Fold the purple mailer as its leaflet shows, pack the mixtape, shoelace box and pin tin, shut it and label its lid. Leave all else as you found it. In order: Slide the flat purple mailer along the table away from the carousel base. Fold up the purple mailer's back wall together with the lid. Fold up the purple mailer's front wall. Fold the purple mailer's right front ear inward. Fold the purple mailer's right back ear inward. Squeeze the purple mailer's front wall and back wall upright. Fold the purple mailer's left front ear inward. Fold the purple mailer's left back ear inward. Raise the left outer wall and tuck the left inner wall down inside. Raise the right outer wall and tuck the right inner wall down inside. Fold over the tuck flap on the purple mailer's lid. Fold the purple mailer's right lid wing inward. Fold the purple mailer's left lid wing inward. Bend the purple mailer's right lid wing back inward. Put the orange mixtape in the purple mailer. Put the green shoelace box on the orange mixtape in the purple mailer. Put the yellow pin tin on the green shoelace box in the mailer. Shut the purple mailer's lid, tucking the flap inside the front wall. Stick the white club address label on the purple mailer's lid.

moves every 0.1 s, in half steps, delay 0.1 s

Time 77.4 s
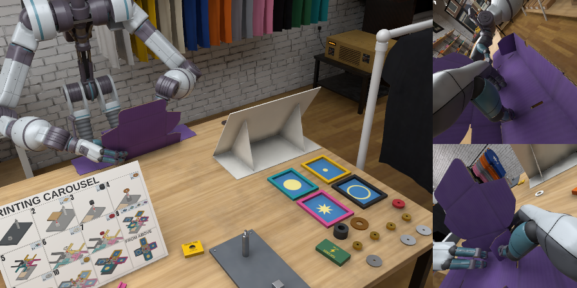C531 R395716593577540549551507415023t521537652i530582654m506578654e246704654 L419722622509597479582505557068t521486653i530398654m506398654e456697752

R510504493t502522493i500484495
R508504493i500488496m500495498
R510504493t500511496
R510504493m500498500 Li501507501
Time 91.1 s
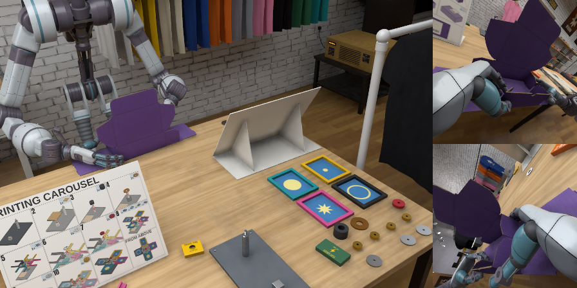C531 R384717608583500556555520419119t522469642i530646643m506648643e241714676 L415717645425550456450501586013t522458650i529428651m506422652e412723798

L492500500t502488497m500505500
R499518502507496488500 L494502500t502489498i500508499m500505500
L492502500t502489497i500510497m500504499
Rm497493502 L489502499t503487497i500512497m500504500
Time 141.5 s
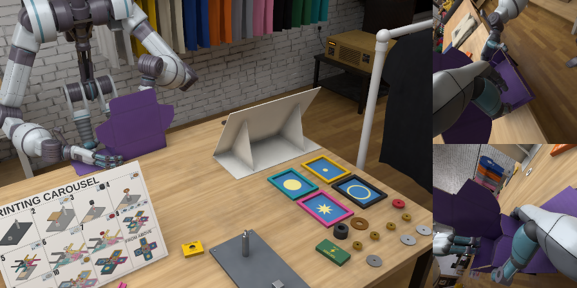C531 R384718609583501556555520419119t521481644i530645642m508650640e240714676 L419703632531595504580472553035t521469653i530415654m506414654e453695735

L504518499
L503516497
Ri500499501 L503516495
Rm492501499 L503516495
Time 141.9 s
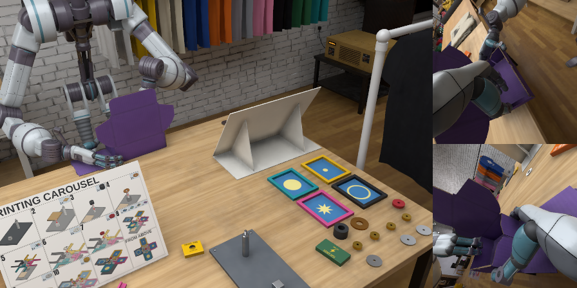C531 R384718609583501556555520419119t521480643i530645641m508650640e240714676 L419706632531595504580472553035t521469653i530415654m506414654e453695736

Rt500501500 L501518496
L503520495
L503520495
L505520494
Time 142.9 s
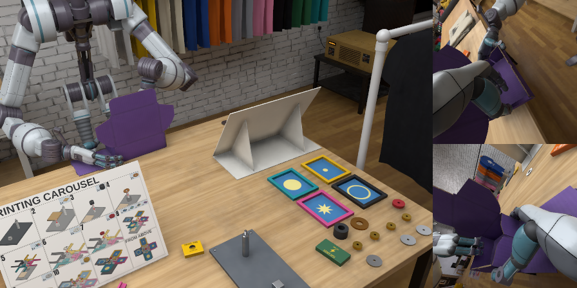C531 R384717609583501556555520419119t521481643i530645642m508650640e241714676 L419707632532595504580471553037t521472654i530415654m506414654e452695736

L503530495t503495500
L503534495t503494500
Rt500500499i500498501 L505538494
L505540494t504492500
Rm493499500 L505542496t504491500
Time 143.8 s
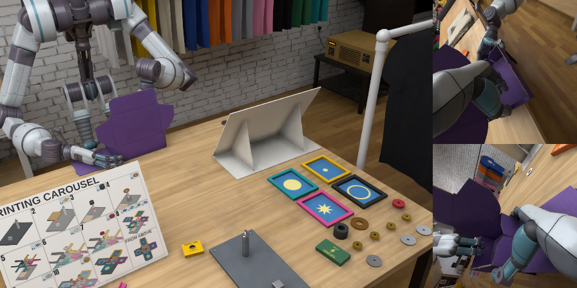C531 R384717609583501556555519419119t521481643i530646641m507651640e241714676 L418707632534594504579469553040t519475654i530415654m506414654e452695735

Rt500499501 Lt507485499
Rt500495501m493498501 L507542494t508484499
Rt500494500m493499500 Lt508484499
R503518497t500488496i500504497m493503497 Lt508483498
R503514497t500489495i500507495m492505496 Lt508482498
R503510495i500509494m491505496 Lt508481498
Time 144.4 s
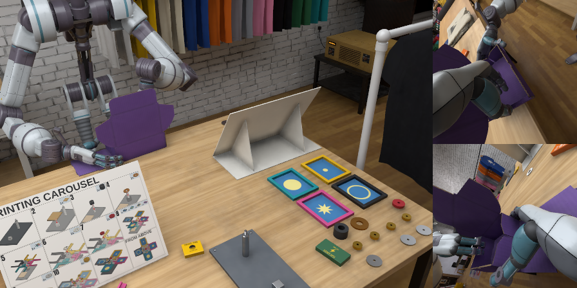C531 R383717609582500557556520420119t521469642i530649638m507652638e241714676 L419707632534594505579468553039t520474653i530415654m506414654e452695735

R503510495t500494495m491505496 Lt508481498
Ri500502500 Lt508480498
R505514494i500499502 Lt508479498
Ri500498502m495503497
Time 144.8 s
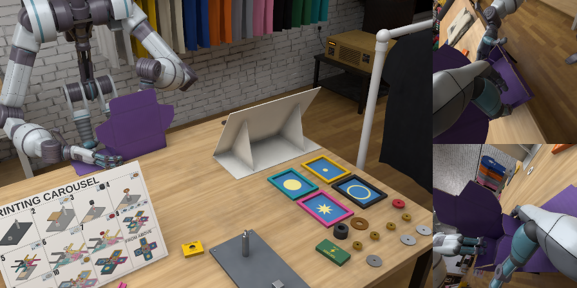C531 R383716609582497558557520420119t521463637i530654636m504655636e242715677 L419707632534594505579469553038t521473654i530415654m506414654e452695735

L503544497t508479497
Rm496504498 Lt508478496
R502516493
Lt508478496
Rm497503498
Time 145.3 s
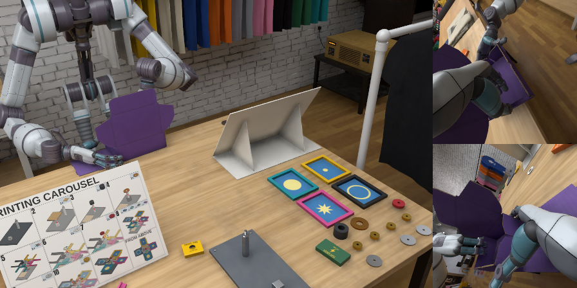C531 R383716609582497558557520420119t521463636i530653637m504656636e242715677 L419707632534594505579469553036t521471654i530415654m506414654e453695735

Rm497502499
L501548496t508478496
Rm497502499 L501552496
Rm498502499 L498554494
L498558494
Rm498501500 L501560496t509477496
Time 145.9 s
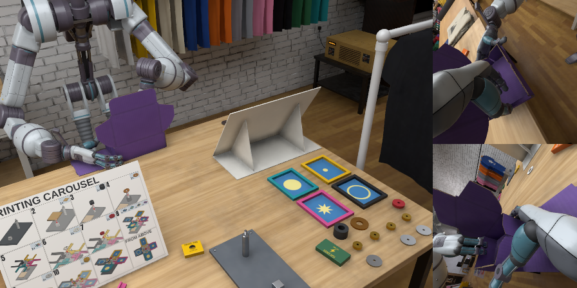C531 R383716609582497558557520420119t521463636i530653637m505657636e242715677 L419707632535594505579468553037t521472653i530415654m506414654e452695735

Rm498500500 Lt509475496
R504516493 L503560495
Lt510474495
Rm497500500
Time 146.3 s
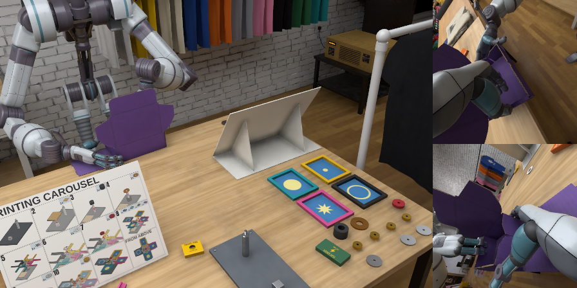C531 R383716609582497557557520420119t521463636i530653637m506657636e242715677 L419707632535593505578468553038t520473653i530415654m506414654e452695735

Rm497499500 Lt510473495
Lt510472495
hold
Lt511471495
hold
L503556495
R503506495 L503544495t511470494
R498498494505500496500m497500500 L503530495
R490492488496500501500m497499501e483488492 L503518495t511471494
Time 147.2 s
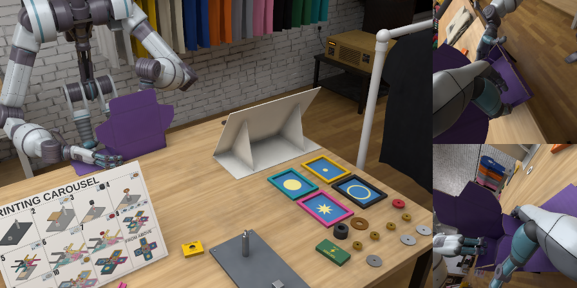C531 R383716609582496557557520420119t521463636i530653637m505656636e242715677 L419707632535593505578467553036t522470653i530415654m506414654e453695735

R480490483486498508500 L501504498e494510514
R470490476477498513500m501499501 L502494499493502511500t507475494
R462496471472498517500t500500501i500498501m503498501 L507490504486504510500t503488496
R460492472470496519500t501500500i500495504m503495504 L519490509476504511500t499499499
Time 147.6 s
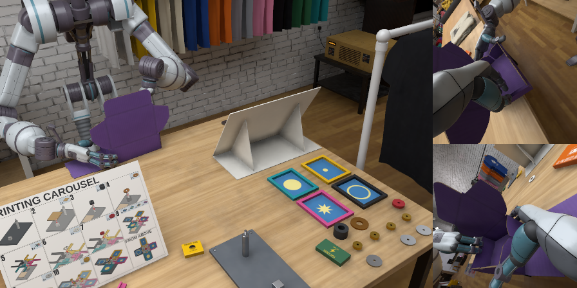C531 R377714604581512558556512418119t521463637i530653637m504654637e234709671 L420704631530595500581474553009t531444648i530415654m506414654e453695737

R460490478472496519500i500492507m502492507 L526500511468506512500t493518504
R454488486483498511500i500490509m500490509 L530520510465506508500t492523505
R448484492493498504500i500489508m500489508 L529534506465506502500t493517504i500503500m500504500
R451480496496498501500i500488508m500489508 L523542500466506498500
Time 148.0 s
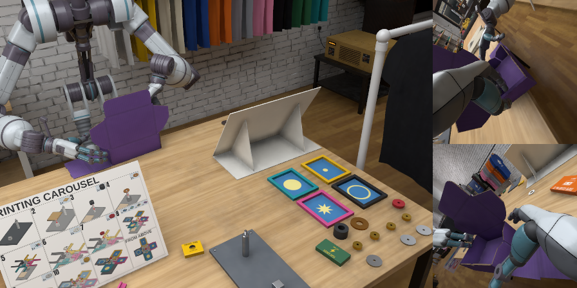C531 R368710601578528556557506418119t522463636i530642647m506643646e225701667 L426706632525594476584492553029t523464653i530415654m506415654e454700754

R460474499492494502500i500488507m500489507 L519546494466504491500i500504500m500503500
R475474507483488507500i500489506m500489506 L516550491469502486500
R491474511476484511500i500489503m500489503 L511550488470502482500t500498500i500501500m500501500
R500474515473482514500i500489502m500489501 L509550487469500480500t500495500i500499500m500505500e465530558
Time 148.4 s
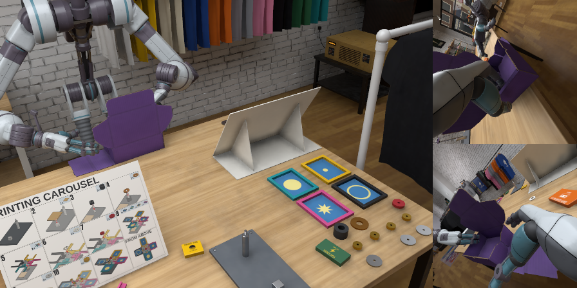C531 R362704601574536557561500421119t522463636i530629654m506631654e221697666 L430713629530585456585497553028t522466653i530418654m506418654e452704765

R501474516471480515500i500491500m500489500 L505546488469500480500e460530556
R499472517470480513500i500491500m500489500 L502536491473500481500t500495500m500501500
R499472519470480511500i500491500m500489500 L501528496479500485500t500496500m500498500
R502472520470480511500i500490500m500489500 L499520498487500491500t500496500i500499500
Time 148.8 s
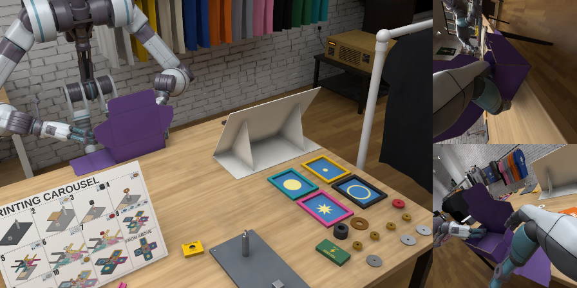C531 R361698605560557556574489433119t522463636i530615655m506615654e218688657 L431720626541568439584496553021t522460653i530417654m506421654e444710777

R503472518470482511500i500489500m500489500 L501512498t499496500
R510472518471482508500i500489500m500489500 Lt499496500
R518476518471480508500t500500499i501500500m500495500 Lt500496500
R531480520471478507500t500505504i500498500m499500500 Lt500496500i500499500
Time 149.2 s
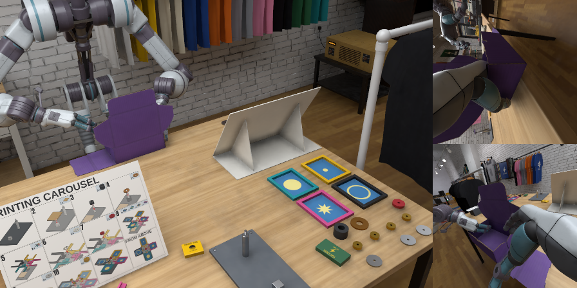C531 R362693609549571550582482446119t522463636i530603655m506603654e218684652 L432720625543565437584496554017t521456653i530416654m506419655e443710778

R544482520470478505500t499499499i500498500m500499500 Lt500496500
R548486521470480503500t499501502i500495500m500495500 Lt500496500
R550484521470480503500t500504503i500495500m500495500 Lt500496500
R550484523470478503500t500509506i500497500 Lt500498499i500501500m500501500
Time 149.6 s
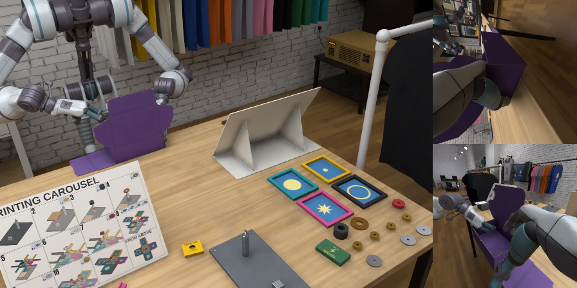C531 R372689613538584537591473467115t521465640i530600655m506599654e228684643 L432721625543566438584496554013t521451654i530416654m506419655e443710778

R550484523470478505500t500510506 Lt501491496i499507499m500504499
R552484522470480505500t500509505 Lt502482492i499513497m500507497
R554484521470480503500t500509505 Lt503477490i499515496m500509497
R555482525470480503500t500507504 Lt503480491
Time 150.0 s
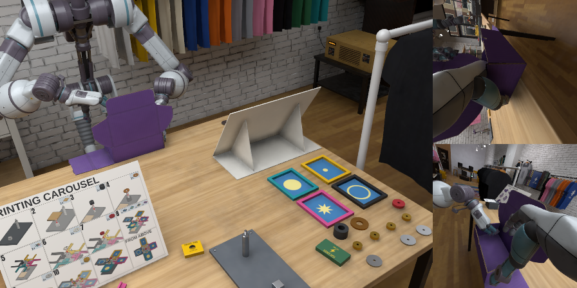C531 R383685617531592522595471488101t521478647i530599655m506599654e240684635 L432721625543566438584496554004t522446651i529422653m506421654e443710778

R555482525468480505500t500506504
R556482527468480505500t500506503 Lm501509497
R558484527470480505500t500508503
R562486526471480507500t500509503
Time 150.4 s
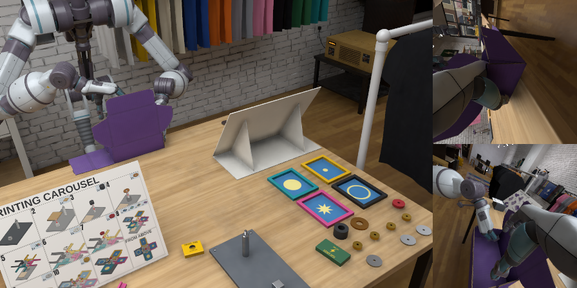C531 R395681622526597504596474510092t521486651i530598655m506599654e255682628 L432721625543566438584496554004t522446651i529422653m506422654e443710778

R568490526469480509500t500510502
R575496528472480510500t500509501
R582502530473480514500t500510500
R584506529476480518500t500510500
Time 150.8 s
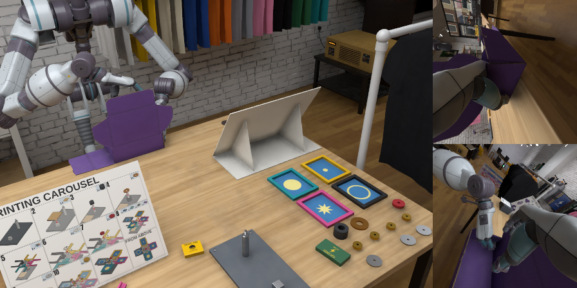C531 R410680626518597486595487528080t521498653i530598655m506599654e275679621 L432721625543566438584496554004t522446651i529422653m506422654e443710778

R586508529477480521500t500510500
R583508528480480525500t500511500
R579508527482480524500t500511500
R571516521486482523500t500501500i500498500m500499500
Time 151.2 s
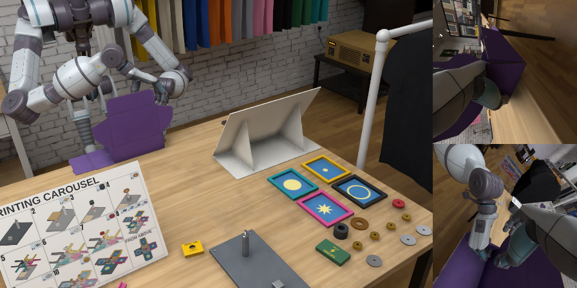C531 R427682632504596473590508543067t521511654i530598655m506599654e302671617 L432721625543566438584496554004t522446651i529422653m506422654e443710778

R558526514489486520500t501510499i500492499m500496499
R543542506t500501500i501500500m501500500
R531554499499498502500t500504500i500502500m500501500
R521560494t500501500m500502501
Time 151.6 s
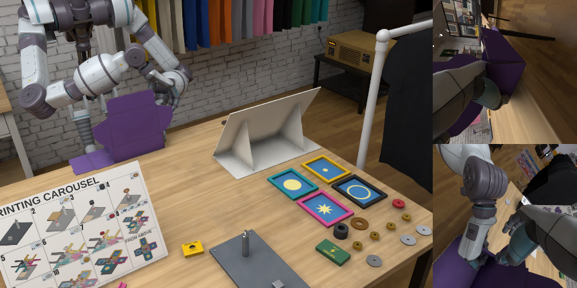C531 R437689633497595469586519548060t522516653i530595654m506597654e314668618 L432721625543566438584496554004t522446651i529422653m506422654e443710778

R517556493t500502500
R511552495i500501500
R507546496
R503528495
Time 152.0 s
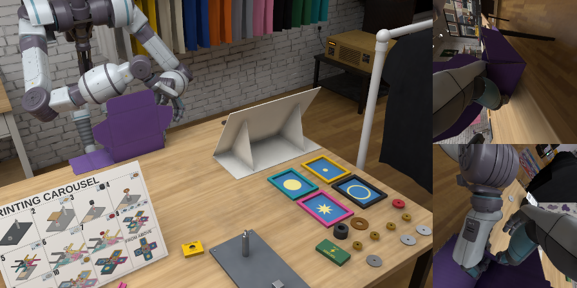C531 R440700632497595469586519548061t522517653i530598654m506598655e315673621 L432721625542566438584496554004t522446651i529422653m506422654e443710778

hold
hold
Lt502481492i500511496
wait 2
R499498502
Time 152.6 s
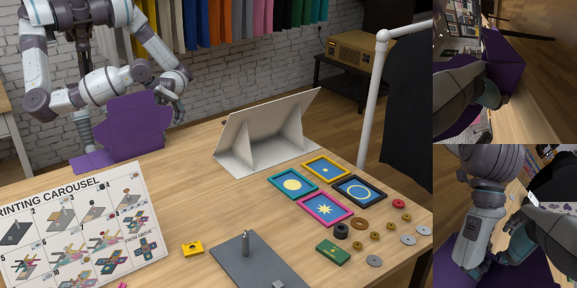C531 R440703631497595469586519548061t522517653i530598654m506598655e314674622 L432721625542566438584496554004t522447651i529422653m506422654e443710778

hold
hold
R500500500
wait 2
R497508497500504500500
R494514493500506500500
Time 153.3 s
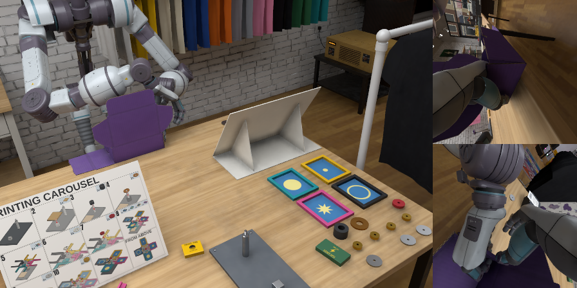C531 R440702632497595469586519548061t522517653i530598654m506598655e314674622 L432721625542566438584496554004t522447651i529422653m506422654e443710778

R494516493
R496514495500504500500
R499514496
R500514500
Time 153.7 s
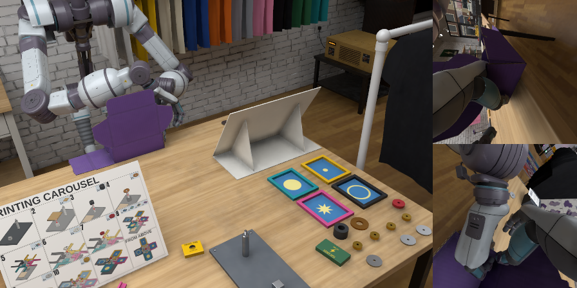C531 R439706631496595469588519545061t522517653i530598654m506598655e312676622 L432721625542566438584496554004t522447651i529422653m506422654e443710778

R500512500
R500516500
R499518498
R499522498t501502500
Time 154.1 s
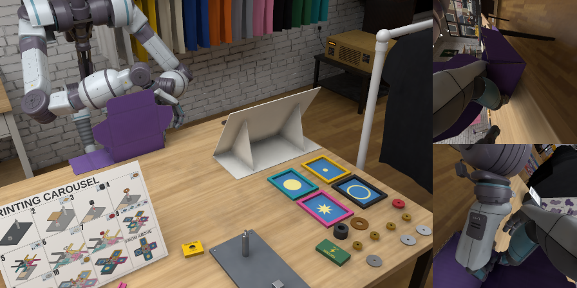C531 R439707631495595468588519544062t520516653i530598654m506598655e312676623 L432721625543566438584496554004t522446651i529422653m506422654e443710778

R499526496t502503500 L500500500
R499528496t503504501
R499530496t504505501
R500532494t505506501
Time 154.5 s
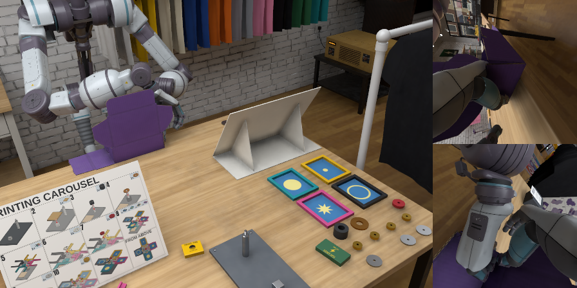C531 R439708631494594467588520544064t518515652i530598654m506598655e313676623 L432721625543566438584496554004t521446651i529422653m506422654e443710778

R500532494t507507501 Lm500510496
Rt508508501
Rt508509501
Rt509510501
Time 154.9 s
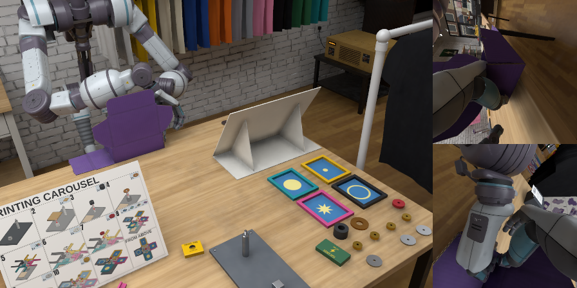C531 R439708631493594466587522544064t518514653i530598654m506598655e314676623 L432721626543566438584496554004t520446651i529422653m506421654e443710778

R498530494t510511501 Lt505482493
hold
Rt511512501 L503504497500500500500
Rt511512501
Rt512513501
hold
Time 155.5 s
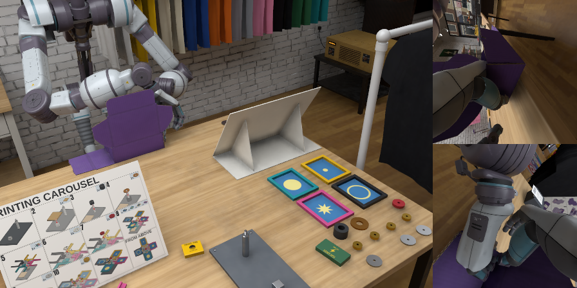C531 R439708631493594466587522544062t519516653i530598654m506598655e314676623 L432721626543566438584496554004t520446651i529422653m506422654e443710778

Rt512513501 Lt504484494i500510497m500509496
R500520494t513513501 Lt502493498i500504499m500504499
R500504494t510508501i500499500m500499500 Lt500501500i500499500m500499500
R499488496t504504500i500496500m500495500
R498472501t500505499i500492500m500492500 Li500499500m500499500
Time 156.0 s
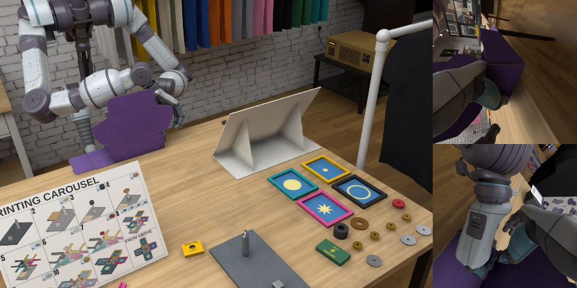C531 R438707630494594467587521544057t523520654i530597654m506597655e313676622 L432721625542566438584496554007t520448652i529422653m506420655e443710778

R495448504503498495500t498507499i500490500m500490500 Lt500500499i500498500m500499500
R489430505503496495500t498509500i500489500m500489500 L502502499t500502500i500497501m500497500
R475426507505488490500t499509500i500495500m500494500 Lt500509501i500492501m500493500
R459426504510476485500t500503500i500496500m500496500 Lt501518501i501486501m500491500
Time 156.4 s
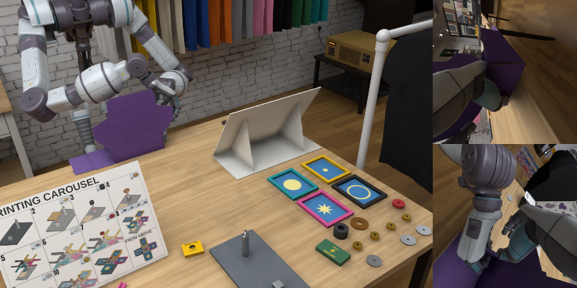C531 R436693632500595469586516549035t522530654i530585654m506585655e311672619 L432721625543566438584496554013t520451652i529418654m506417655e443710778

R441436499514472483500i500500501m500499500 Lt501518501i501483501m500494500
R423452494518472482500t500502499i500497499m500498499 Li501485501m500498500
R406474486520474484500t500501500i500499500m500499500 L498502501t501506501i501489500m500501500
R394488479520478484500i500498500 L496500501m500502500
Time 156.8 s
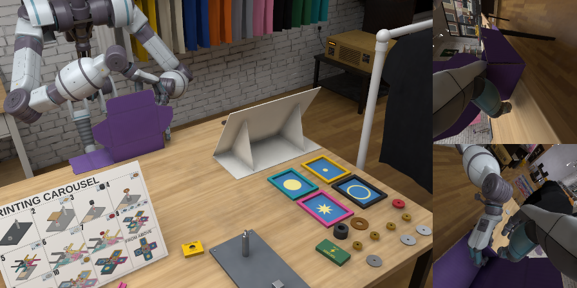C531 R424682632516597480577501564032t522531653i530583654m506583654e298672617 L432721625543566438584496554040t521468653i529404654m506411655e443710778

R387496477520482484500t500503500i500497500m500499500 L496500499502502501500i501496500m500502500
R384502476521484486500t500501500i500501500m500501500 L497498497506504505500i501500500
R388510473523488485500i500501500m500501500 L496498495510504505500i500502501
R391520470527492484500 L496498495511504507500i500506501
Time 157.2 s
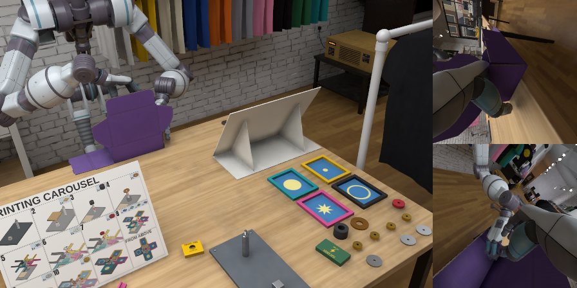C531 R398681627532595498566480573030t522533653i530583655m506583655e266677621 L431720625540569439585496552043t521470654i531399654m506413655e445709776

R392532465529498485500 L496492499513504509500i499507500
R393538461529502485500 L495482504515502510500i499507500
R393542463528506483500 L492472509518500511500i500505500
R393544463528510483500 L491464513522500510500i500504500
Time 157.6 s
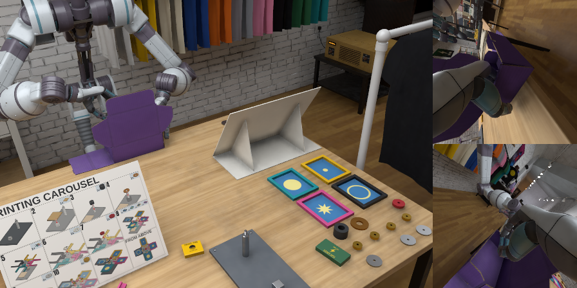C531 R376687621544588517562457566031t522533653i530583655m506584655e241682633 L430717626533578447587497550039t521470654i530407655m506413655e449706771

R396542464527514484500 L491450513525500514500i500503500
R396542464525516484500e406504570 L489440514528500517500i500503500
R399550467522518483500e413504574 L486440510528498517500i500503500
R405556470523522485500e427510576 L484446501528496517500i500503500
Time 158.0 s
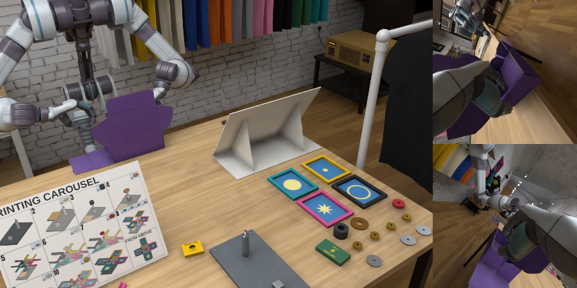C531 R354695614557578526562438549031t522533653i530583655m506584655e221684648 L427706630524589462587497549037t522470654i530411655m506413655e455700760

R415562475525524484500e442518580 L473458487528490519500i500503500
R425564478523526485500 L466474470527484519500
R446566487523526485500 L461498459522482518500
R465566494522524483500 L459522460519484515500e464512442
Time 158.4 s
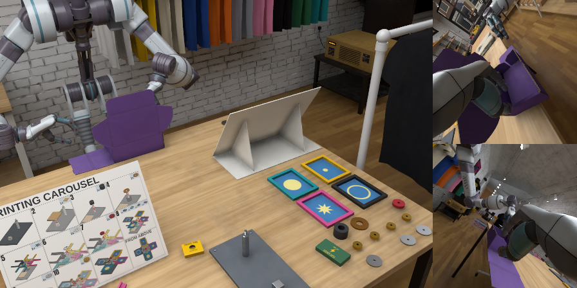C531 R339707609571565526560424526031t522533653i530583655m506584655e212689665 L420700625514597482582499557036t522470654i530414655m506413655e452698744

R483566499522524481500 L466546468511490507500e464520469
R494562502520524482500 L475564478e469524495
R499544504513516488500 L485574490500500500500
L495572497
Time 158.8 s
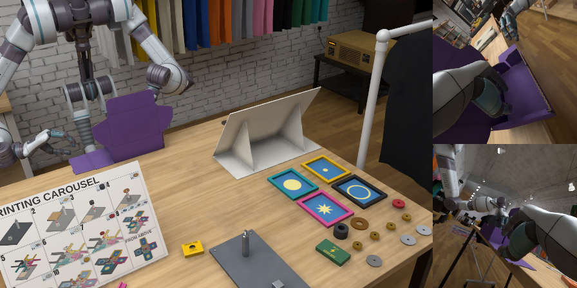C531 R337718609582552523552415506031t522532653i530583655m506584655e215700679 L413713620511599488580498561036t522470654i530414655m506413655e446703741

L500560500
L501554502
L498542501
L502534501i500499500
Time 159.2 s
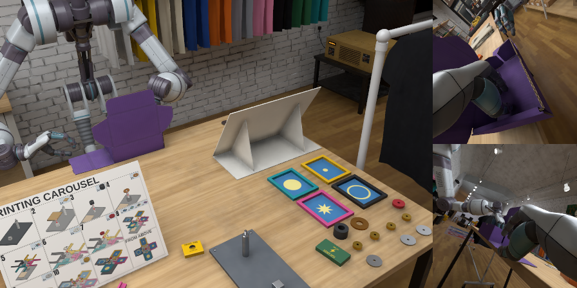C531 R337718609582552522552415506031t522532653i530583655m506584655e215700679 L413722620511598486580500560035t522470654i530416654m506413655e444705744

R502504499502500499500 L502536501
L505536503i501496501
Lt500501500
Li501496502
